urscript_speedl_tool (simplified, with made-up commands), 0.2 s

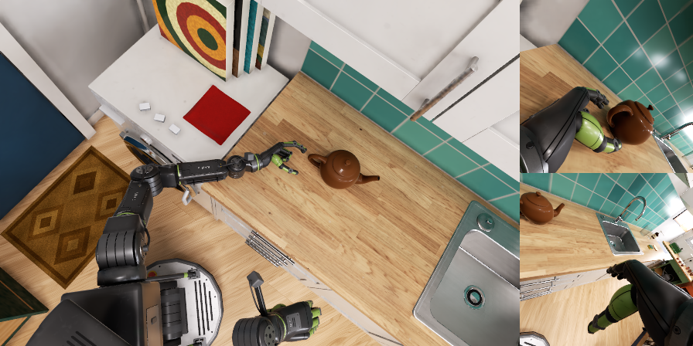R 160 885 -78, 0 100 0, 99 0 14, 96, tips 15 -12 123, 21 106 124, 4 106 125, -13 107 122, -28 104 102. L 249 1106 391, 94 8 -34, -35 1 -94, 73, tips 15 -3 125, 23 -91 125, 6 -91 125, -10 -40 66, -21 -39 59. Camera 2083, 10 95 29, 99 -10 0

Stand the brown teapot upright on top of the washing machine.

right: speedl(in_tool([0.000, 0.000, 0.000, 0.00, 0.00, 0.00]), a=5)
right: rq_move(0)
right: set_thumb([0.000, 0.000, 0.000])
right: set_index([0.000, 0.000, 0.000])
right: set_middle([0.000, 0.000, 0.000])
right: set_ring([0.000, 0.000, 0.000])
right: set_little([0.000, 0.000, 0.000])
left: speedl(in_tool([0.001, -0.013, 0.083, -0.05, 0.00, 0.00]), a=5)
left: rq_move(61)
left: set_thumb([0.000, 0.000, 0.000])
left: set_index([0.000, 0.000, 0.000])
left: set_middle([0.000, 0.000, 0.000])
left: set_ring([0.000, 0.000, 0.000])
left: set_little([0.000, 0.000, 0.000])
